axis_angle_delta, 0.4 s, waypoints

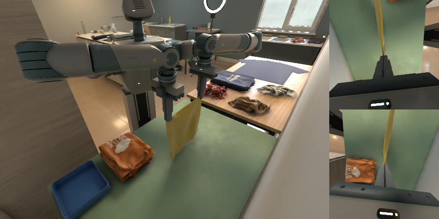R 494 -86 299, 0 0 -100, 97 26 0, 3. L 429 155 298, 0 0 -100, -96 -27 0, 3. Base. Camera 936 -346 699, -72 40 -57, 51 86 -4

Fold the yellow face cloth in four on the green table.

right position: -1.5 -0.5 -0.2; rotation: 0.59 -0.71 0.38 0.5; gripper: 0.0
left position: -1.5 -0.5 -0.3; rotation: -0.43 -0.86 -0.26 0.5; gripper: 0.0
base: 0.0 0.0 0.0
